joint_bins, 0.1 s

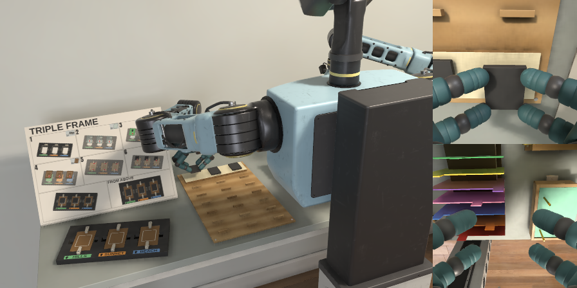R joints 81 59 -64 121 -85 107 -28, 399 -214 240, 0 1 -100, 0 -100 -1, 45, tips 19 -30 115, 19 30 115, -19 30 115, -19 -30 115. L joints 72 34 -84 69 78 -81 -54, 568 213 34, 0 0 -100, -1 100 0, 24, tips 19 20 110, 19 -20 110, -19 -20 110, -19 20 109. Torso joints 698. Base. Camera -674 511 726, 87 -27 -42, -32 -95 -5

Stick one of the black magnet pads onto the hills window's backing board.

128 128 128 128 128 128 128 102 128 128 128 128 128 128 128 128 128 128 128 128 130 142 125 157 129 127 143 20 128 128 128 128 128 128 128 128 128 128 128 128 127 128 128 128
